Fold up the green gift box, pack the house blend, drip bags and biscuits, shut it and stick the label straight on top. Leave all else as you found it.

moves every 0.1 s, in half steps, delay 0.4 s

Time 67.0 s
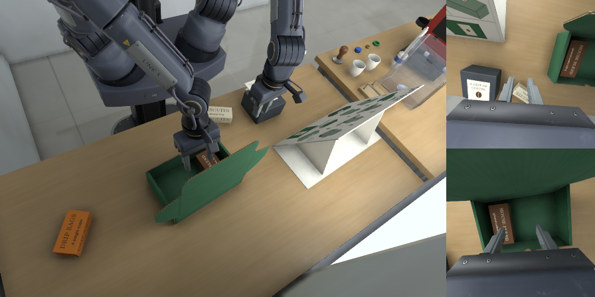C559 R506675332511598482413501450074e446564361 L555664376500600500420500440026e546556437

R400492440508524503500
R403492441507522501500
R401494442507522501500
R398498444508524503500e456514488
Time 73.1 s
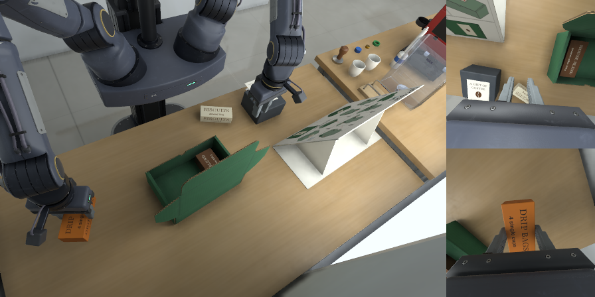C559 R445676298500600500401500490055e418569354 L555664376500600500420500440026e546556436

R597502554500474500500
R599502553499474498500
R596502552500474500500
R597500554500474500500
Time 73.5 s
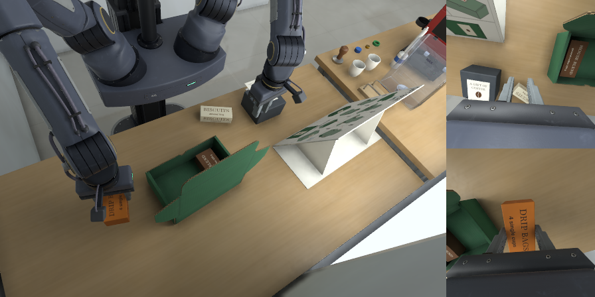C559 R465676309500600500404500472055e425568354 L555664376500600500420500440026e546556436

R597500554500474500500
R595500553499480498500
R591500550499486498500
R574500540499492498500
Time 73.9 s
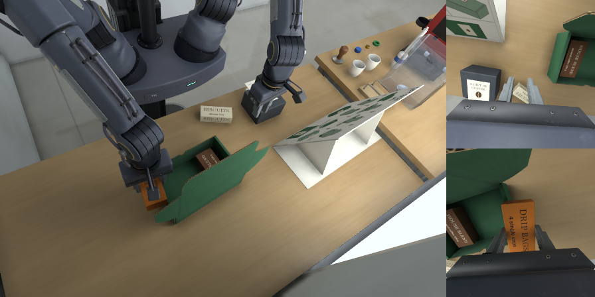C559 R485677320499600500411500454055e436568353 L555664376500600500420500440026e546556437

R552500530e533514497
R526498515
R507498506
hold
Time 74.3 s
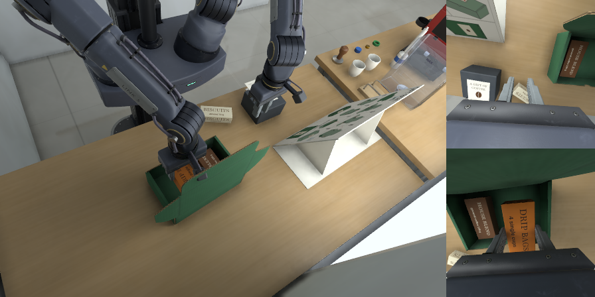C559 R504677330500600500418500443055e448570354 L555664376500600500420500440026e546556437

hold
hold
hold
R497500499
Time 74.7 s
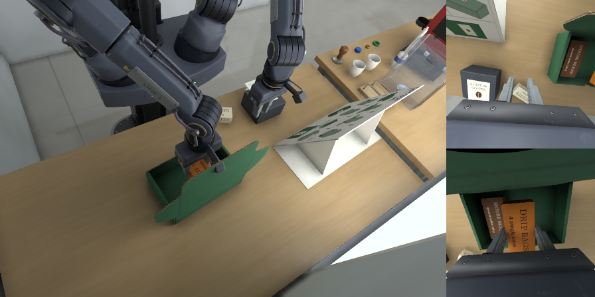C559 R509677333500600500418500442055e450571353 L555664376500600500420500440026e546556437

hold
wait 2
R498540501501498502500
R498582501
R496598502500498500500
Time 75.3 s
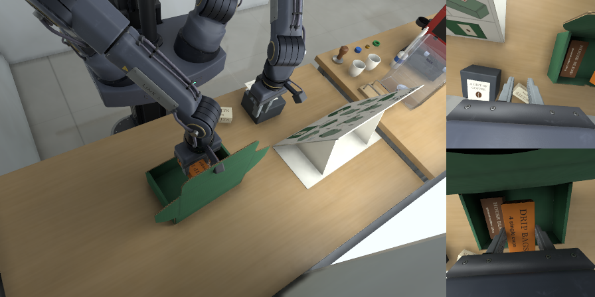C559 R509677333500600500418500442055e449571353 L555664376500600500420500440026e546556437

R498580501
R499558503
R498536501500500500510
R499518503500500500505
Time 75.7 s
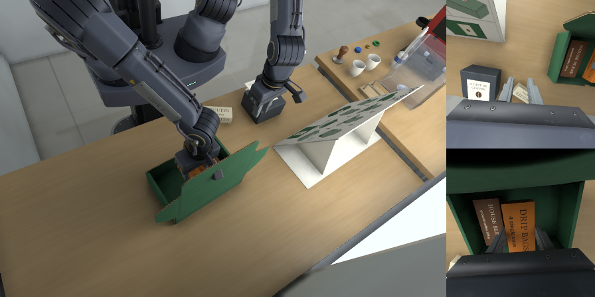C559 R509690333499600500419500441055e455577349 L555664376500600500420500440026e546556437

hold
hold
R498498501
hold
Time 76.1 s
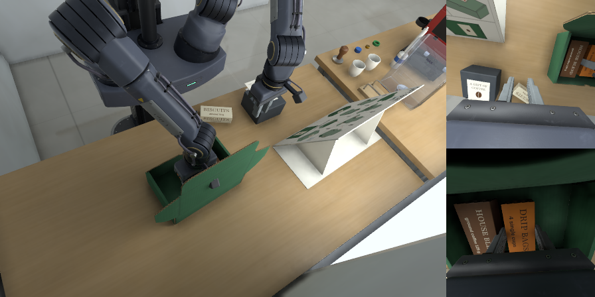C559 R509699333500600500419500441061e459582347 L555664376500600500420500440026e546556437

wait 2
R500454500 L482510514500484500540
R498410501 L465520530500468500540
R489390496 L456524540500462500540
R474402490 L457524538500462500540
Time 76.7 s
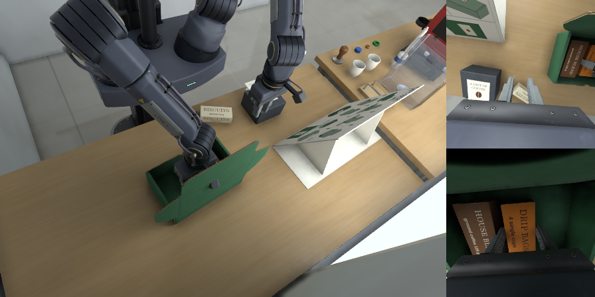C559 R509700333500600500419500441060e459582347 L555664376500600500420500440026e546556437

R450430469 L459526535500460500528
R424458454 L457526536500460500500
R406482444e430492495 L457526538500460500500
R404490443e432496494 L457526538500460500500
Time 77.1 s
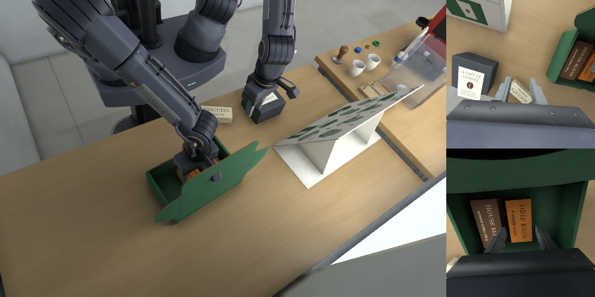C559 R507683332500600500419500441060e450572352 L548668381500600500434500425051e543555438

R405492445 L457526538500460500500
R405492447 L459524537500462500500
R407492446 L459524537500462500500
R408490448 L461524536501462502500
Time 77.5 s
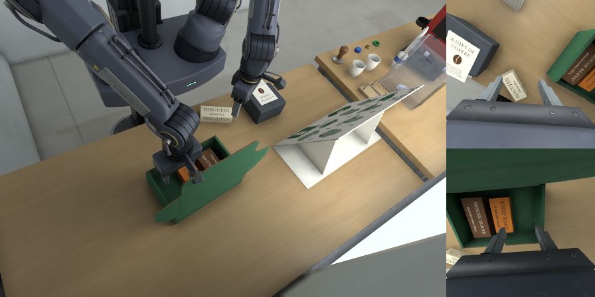C559 R492675322500600500419500441060e436569353 L540674388500600500458500409072e538554437

R408476453 L463524535501462502500
R418462466 L468520531500468500500
R440452482 L479512522500480500500
R469456498
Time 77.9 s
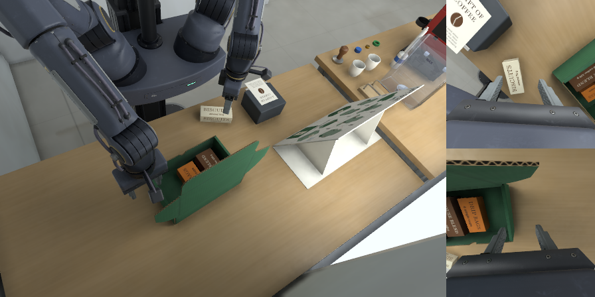C559 R473674310500600500419500441060e425569353 L531679396500600500485500401072e532553435

R489472505 L501500502
hold
hold
hold
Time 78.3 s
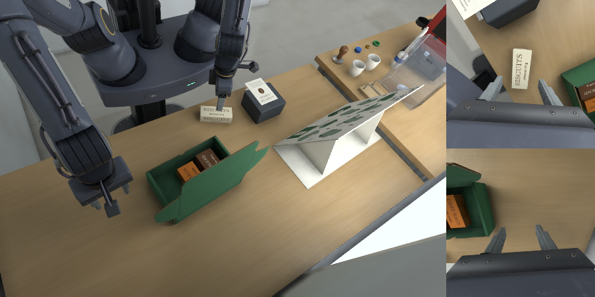C559 R458666304500600500419500441060e418566358 L525683401500600500504500400072e527553433

hold
hold
R502498504
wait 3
L504540500
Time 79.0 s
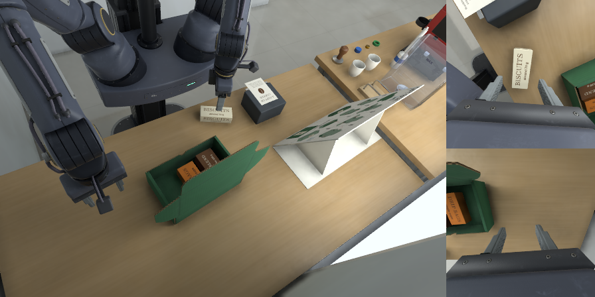C559 R457664304500600500419500441060e418565359 L525683400500600500504500400072e528553433

L506578499
L505586502
L503566501
L501542502
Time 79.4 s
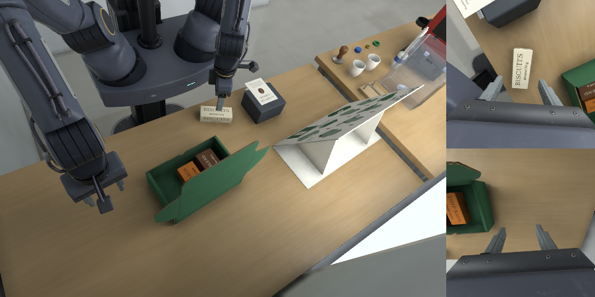C559 R457664304500600500419500441060e418565359 L526685400500600500504500400072e527554429

L499526503
L499512503
hold
hold
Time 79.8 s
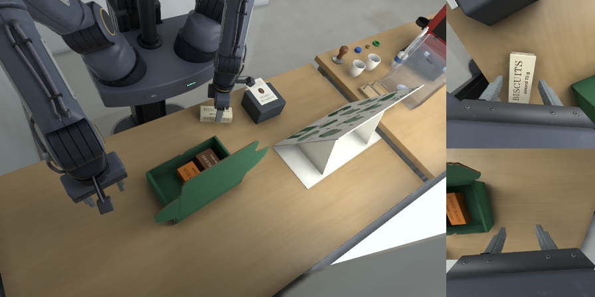C559 R458664304500600500419500441060e418565359 L527700400500600500504500400072e527564411

L501500502500498500493
hold
hold
hold
L501498502500500500493
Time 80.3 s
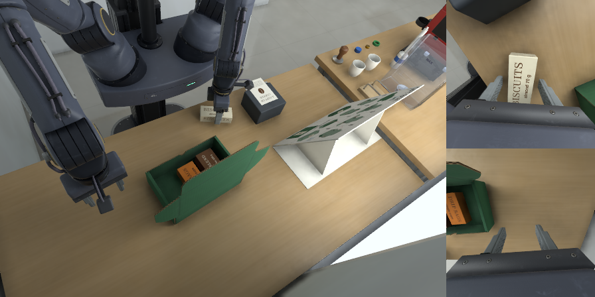C559 R457664304500600500419500441060e418565359 L526702400500600500504500400072e527565409

hold
L501498502498500501493
hold
L500500504500500500493
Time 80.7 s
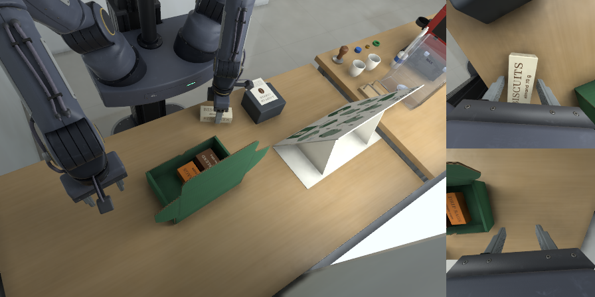C559 R457664304500600500419500441060e418565359 L526702400500600500505500400059e527565409

L499500503
L499500503500500500493
hold
L501500502500502500493
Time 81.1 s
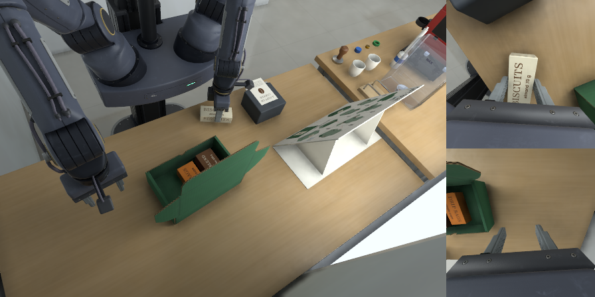C559 R457664304500600500419500441060e418565359 L527702400499600500505500400048e527565409

hold
L501500502500500500500
hold
hold
L501458502
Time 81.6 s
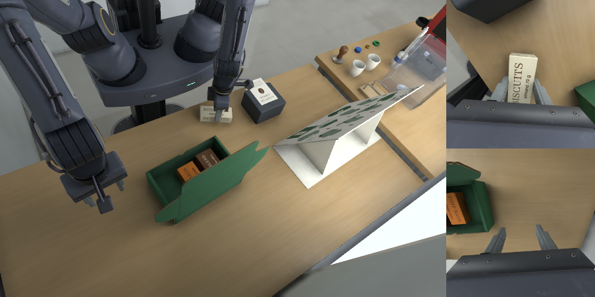C559 R457664304500600500419500441060e418565359 L526702400499600500504500400047e527565409

L500416500500502500500
L494396492500514500500
L488402477500526500500e513454606
L478426449500532500500e510480554
L470450424499536498500e501498502
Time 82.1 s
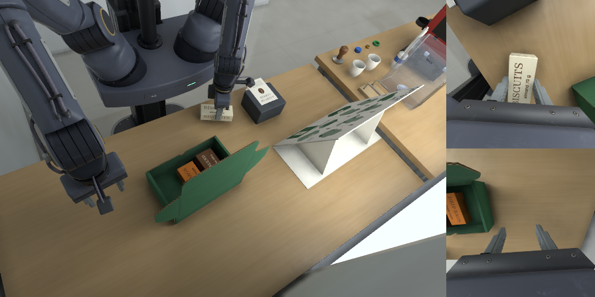C559 R458664304500600500419500441060e418565359 L527694400499600500504500400047e527559419

L461478410500538500500e491514458
L459494404500538500500e487524440
L460502406500536500500
L458502403498538501500
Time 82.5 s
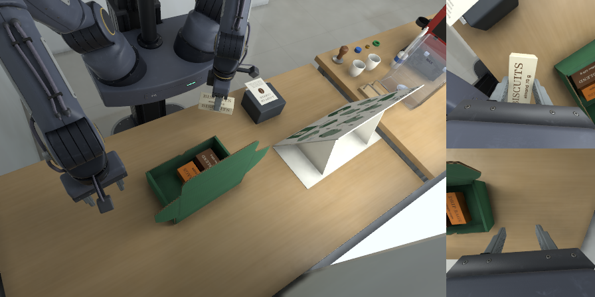C559 R458664304500600500419500441060e418565359 L523678390500600500483500401047e528553432

L459500404498538501500
L458500403498538501500
L459502404498536501500
L460502406498536501500
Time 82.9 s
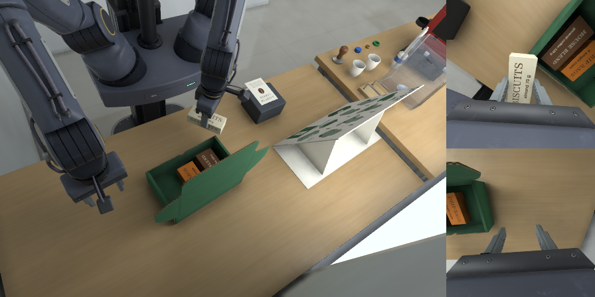C559 R457664304500600500419500441060e418565359 L514678370500600500457500410047e525559419

L460500406498538501500
L459500404498536501500
L462502407498528501500
L465502413500520500500
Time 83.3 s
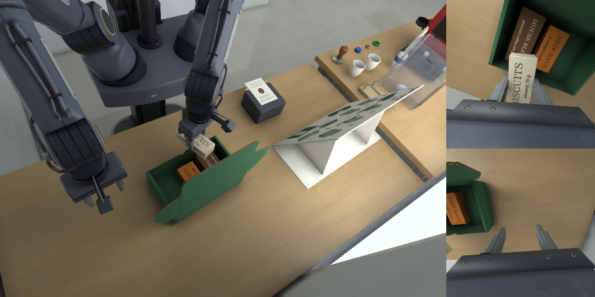C559 R457664304500600500419500441060e418565359 L506678350500600500435500424047e523567406

L471500432
L479498450497504499500
L489498474
L497498493
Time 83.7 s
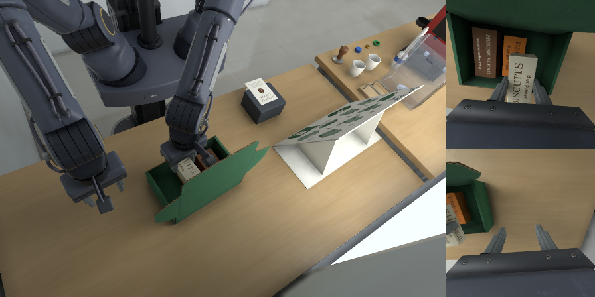C559 R457664304500600500419500441060e417565359 L498679330500600501420500440047e519580394

hold
hold
hold
hold
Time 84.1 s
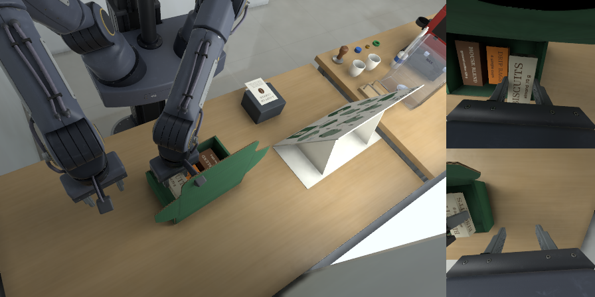C559 R457664304500600500419500441060e417565359 L495679323500600500419500441047e516585390

L503498503
hold
L503496503
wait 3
L500542504
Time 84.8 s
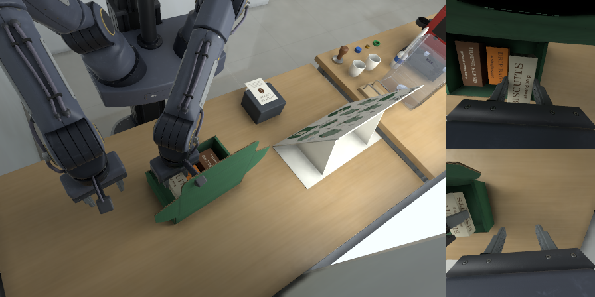C559 R457664304500600500419500441060e417565359 L496679323500600500419500441047e516585390

L501582506
L501596506
L502580504
L500558504
L500540504500500500510
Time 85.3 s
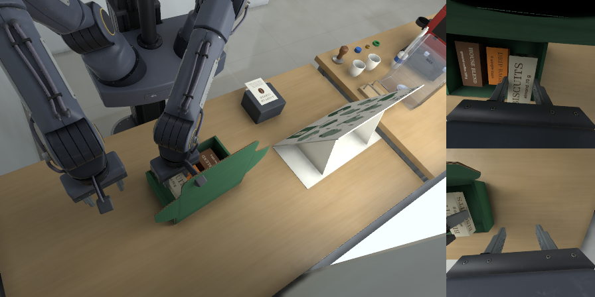C559 R457664304500600500419500441060e417565359 L496684323500600500419500441047e515588388

L501518502500500500505
hold
L501500502
hold
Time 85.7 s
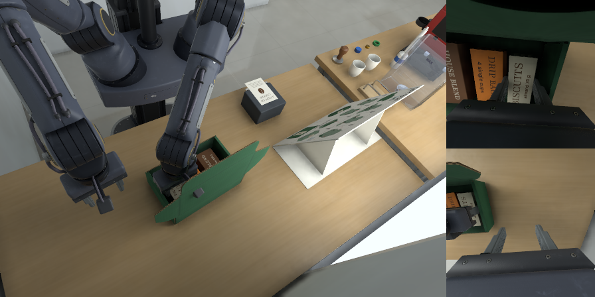C559 R457664304500600500419500441060e417565359 L496700324500600500419500441047e514595384

hold
hold
hold
R510502509499484498530 L501452502
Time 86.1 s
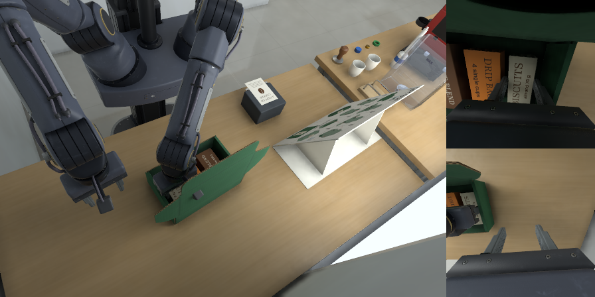C559 R457664304500600500419500441060e417565359 L496701323500600500419500441052e514596384

R519508514500468496500 L502410504498502501500
R525510518499462494500 L502396504498516501500
R524510516498462494500 L508416509500530500540
R524510516498462494500 L522430515500538500540
R524510516499462494500 L537442525500540500540
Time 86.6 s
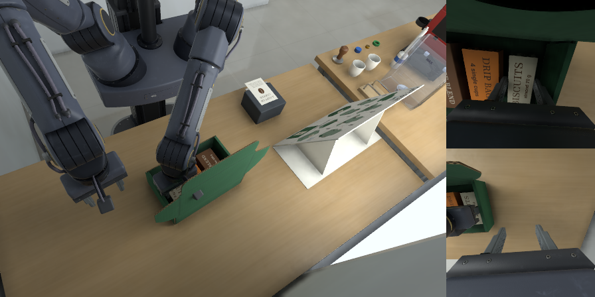C559 R459665305501600500424501435060e417565358 L496695323500600500419500441052e515590387

R525510518499460494500 L548454536500540500540
R523512518499460494500 L558466543502540499540
R522510517498462494500 L558474545502540499540
R522510517498462494500 L560474544500540500535
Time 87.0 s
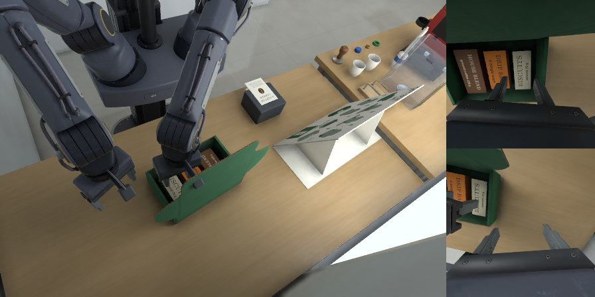C559 R463667308505600500444503417090e417566357 L499679325500600499409500459052e521581393

R525510518499462494500 L560474544500540500500
R522512517499462494500e493516483 L560474544500540500500
R524512516499462494500e492516482 L560476544502540499500
R522510517498462494500 L560476544500538500500
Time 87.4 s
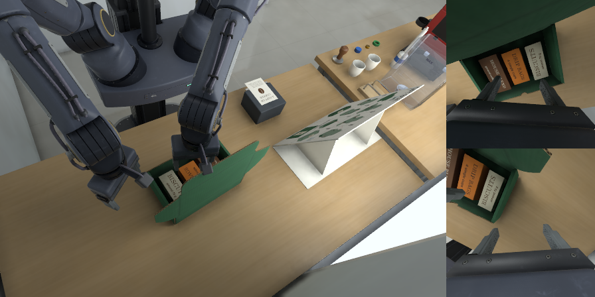C559 R468670311509600501470504405090e416568356 L510672334500600500401500488093e531574401

R523508518498462494500 L560474544500538500500e551484543
R523510518499462494500 L560474544500540500500
R523512518499462494500 L560474544502540499500
R522512517499462494500 L560476544502540499500
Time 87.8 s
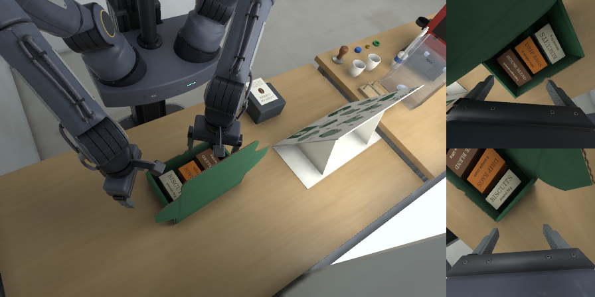C559 R473672314513599504497504400090e415570353 L522667342500600500401500517106e541568410

R520514515498462494500 L558476545500540500500
R519516514498462494500 L559474542500540500500
R514520513500462496500 L562472532500540500500
R511524511500464496500 L564472516500540500500
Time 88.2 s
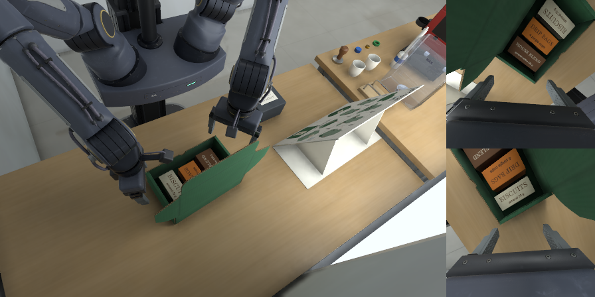C559 R478675317515599507525503403090e415573350 L534662351500600500410500544106e550565420

R508532508498474496500 L559474486500538500500
R504534505498484496500 L551474456500534500500
R501522502 L544476429500522500500
L540476411
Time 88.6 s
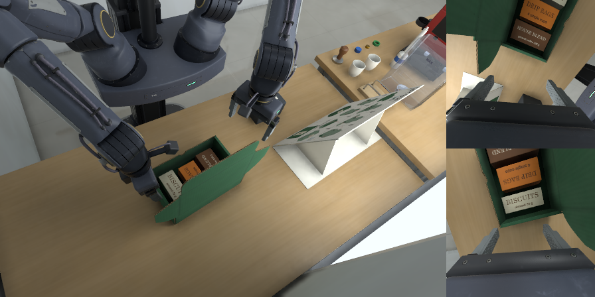C559 R481679320516598511550502414090e415578345 L547657359499600500426500567106e556564430

R501500502 L515478402
L483482405
R499498503 L446488414
L421496427
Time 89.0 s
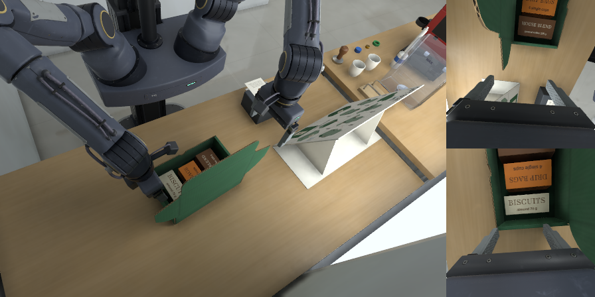C559 R482684320517598512559500419090e416581343 L558651348499600500441499581106e559570421

L410502436
L414506441
L430512454
L452516469
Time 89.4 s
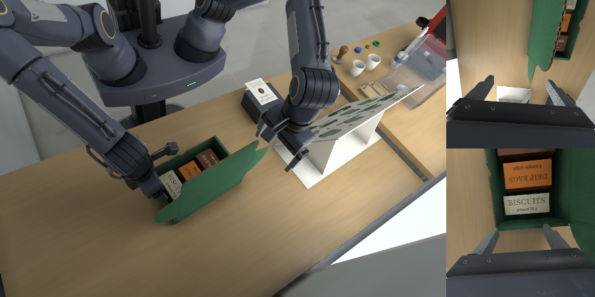C559 R482685320517598512559500419090e416581343 L553648329499600500441499581106e552579405

L477510486
hold
L499498503
hold
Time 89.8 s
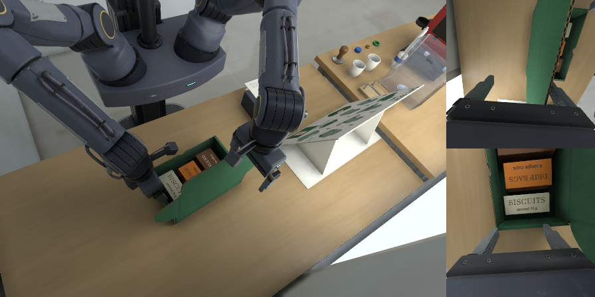C559 R482685320517598512559500419090e416581343 L537650317499600500441499581106e543585395

hold
hold
R501508502 L501508502
R501518502 L501516502
R501524502 L495520509
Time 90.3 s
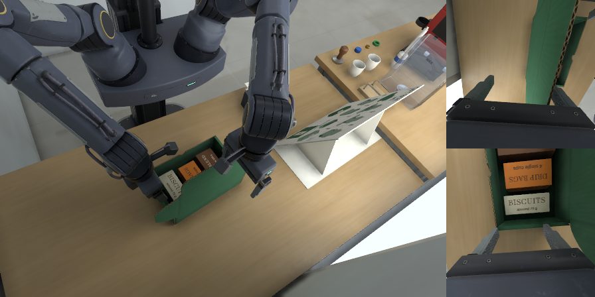C559 R482684320517598512559500419090e416581343 L535651316499600500441500581106e542586394

R501520502 L488514518499500498500
R499514503 L483512527497500497500
L481518528493500494500
L482526525490500491500
L485536522486500488500
